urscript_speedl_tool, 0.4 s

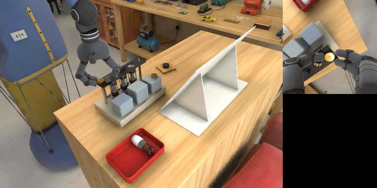R -188 443 625, -1 100 0, -100 -1 -9, 27, tips 0 -26 159, 15 24 160, -15 24 160. Camera 593, -5 63 77, 100 7 0

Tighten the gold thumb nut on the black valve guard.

speedl(in_tool([0.001, 0.001, -0.001, 0.00, 0.01, -1.88]), a=5)
rq_move(209)
set_thumb([0.000, 0.000, 0.000])
set_index([0.000, 0.000, 0.000])
set_middle([0.000, 0.000, 0.000])
